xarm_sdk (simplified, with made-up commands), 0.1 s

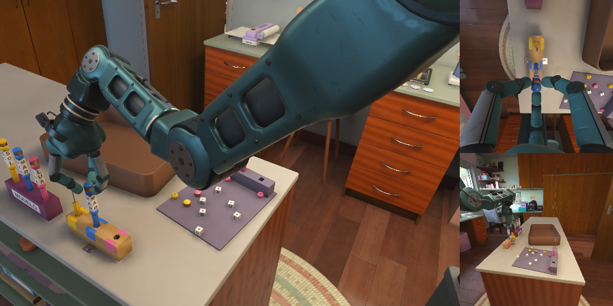R 550 -186 166, -1 -1 -100, -69 -73 1, 21, tips 0 -19 151, 17 10 152, -16 9 152. Base. Camera 158 244 614, 20 -80 -56, -96 -28 6
arm.set_servo_cartesian([549.6, -185.8, 166.0, 179.4, -0.2, -43.4])
arm.set_gripper_position(122)
arm.move_thumb(0.0, -18.8, 151.5)
arm.move_index(16.5, 9.5, 151.9)
arm.move_middle(-16.3, 9.4, 151.9)
base.move(0.0, 0.0, 0.0)

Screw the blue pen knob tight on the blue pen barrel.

arm.set_servo_cartesian([550.2, -185.9, 166.0, 179.8, 0.1, -26.4])
arm.set_gripper_position(134)
arm.move_thumb(0.0, -19.7, 152.5)
arm.move_index(17.5, 10.5, 153.0)
arm.move_middle(-17.2, 10.4, 152.8)
